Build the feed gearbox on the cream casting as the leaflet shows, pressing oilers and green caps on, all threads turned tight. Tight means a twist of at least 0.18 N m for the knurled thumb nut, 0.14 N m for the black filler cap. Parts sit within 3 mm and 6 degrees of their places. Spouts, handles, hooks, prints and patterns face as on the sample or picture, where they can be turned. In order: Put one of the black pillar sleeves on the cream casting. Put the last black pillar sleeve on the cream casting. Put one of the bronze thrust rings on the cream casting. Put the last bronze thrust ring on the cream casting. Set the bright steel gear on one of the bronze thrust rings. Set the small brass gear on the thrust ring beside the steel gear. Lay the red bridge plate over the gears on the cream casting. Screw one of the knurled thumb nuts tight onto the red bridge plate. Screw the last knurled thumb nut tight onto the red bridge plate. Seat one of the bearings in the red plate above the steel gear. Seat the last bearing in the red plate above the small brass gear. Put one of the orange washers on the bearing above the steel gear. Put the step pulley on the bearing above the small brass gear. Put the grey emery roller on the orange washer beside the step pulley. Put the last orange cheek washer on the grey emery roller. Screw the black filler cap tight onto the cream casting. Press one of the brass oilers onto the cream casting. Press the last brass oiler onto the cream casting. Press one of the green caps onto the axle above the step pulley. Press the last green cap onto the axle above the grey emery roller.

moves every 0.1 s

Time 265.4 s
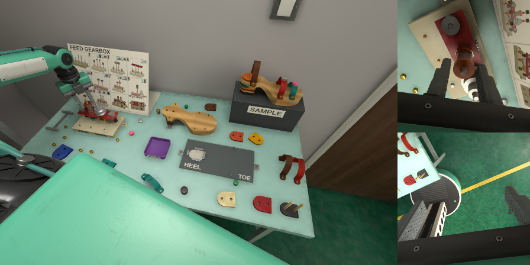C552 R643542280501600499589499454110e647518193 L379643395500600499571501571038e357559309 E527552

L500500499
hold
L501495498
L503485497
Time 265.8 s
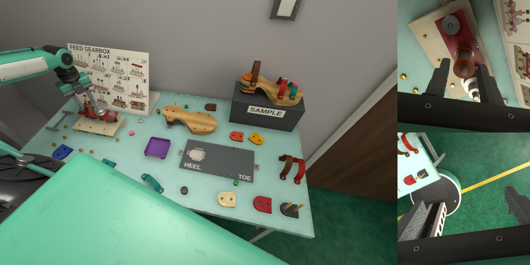C552 R643542280501600499589499454110e647518193 L379642394500600499571501571038e357559308 E527552

L508475493500500499514
L522478481498501498500
L535487471497502497500e494494489
L541496466497502497500
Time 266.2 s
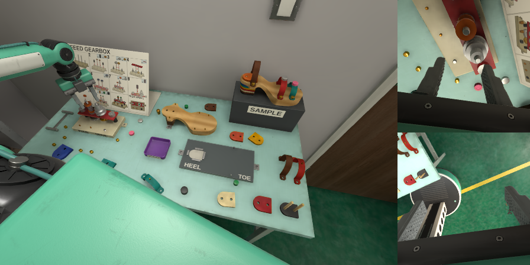C552 R643543280501600499589499454110e647518193 L389635386503600497572500569052e355555304 E527552

L543501465497502496500
L543505464496502496500
L543507465496502496500
L542507465496502496500
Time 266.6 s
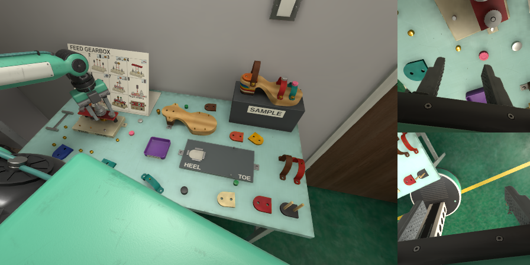C552 R643543280501600499589499454110e647518193 L408638371507599492574500567052e354553302 E527552

L542507465496502496500
L542506465496502497500
L542507465496502497500
L542507466496502496500
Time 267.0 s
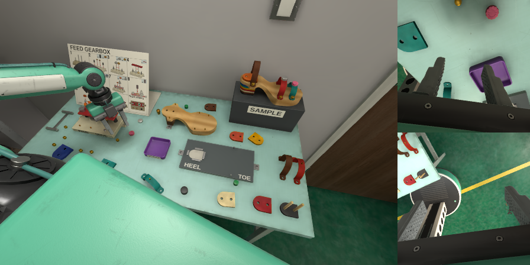C552 R643543280501600499589499454110e647518193 L426641356512598486576500565052e355555304 E527552

L542507465496502496500
L542506465496502496500
L542506466496502497500
L542506465496502497500
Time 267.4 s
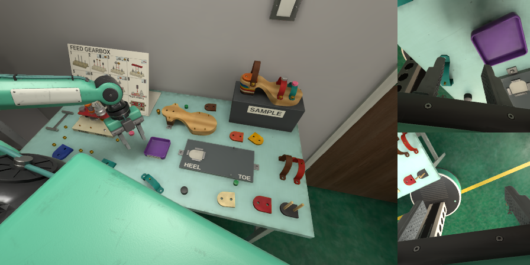C552 R643543280501600499589499454110e647518193 L444644342516597480578501563052e357560309 E527552

L541507465496502496500
L541507466496502496500
L541506466496502497500
L542506465496502497500e520526525
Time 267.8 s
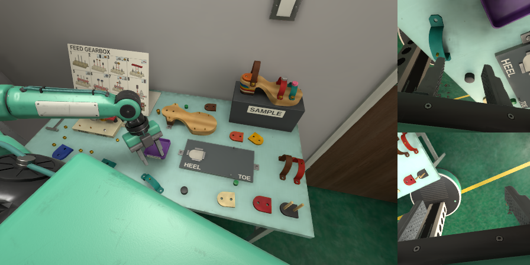C552 R643543280501600499589499454110e647518193 L462647327519594474580500560052e363570318 E527552

L542507466496502497500e522529525
L541507467496501497500e525531524
L540509466496501497500
L536511469497502497500
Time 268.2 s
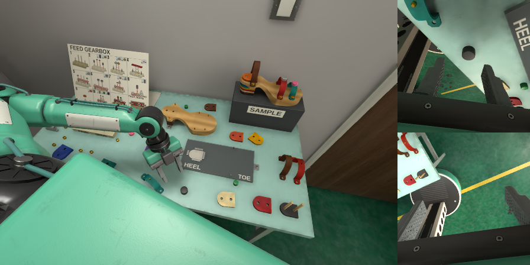C552 R643543280501600499589499454110e647518193 L480651312523592468581501558052e374583328 E527552

L530513473497502497500
L518515484
L507516494
L501510498
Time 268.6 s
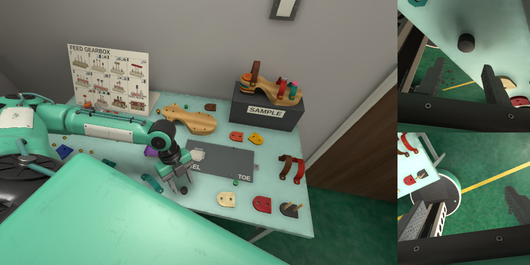C552 R643543280501600499589499454110e647518193 L487657307524591466582500557052e381593332 E527552

L499504499
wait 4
L499499500
hold
hold
hold
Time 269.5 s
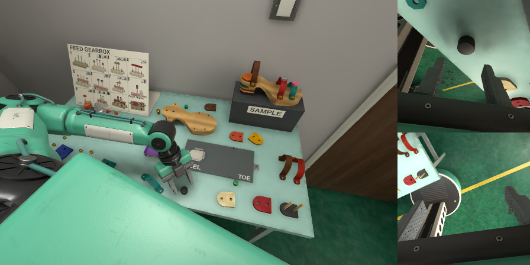C552 R643543280501600499589499454110e647518193 L487658307524591466582500557052e381594332 E527552

L499510499500500500485
L499519498
L500522498
L499518499
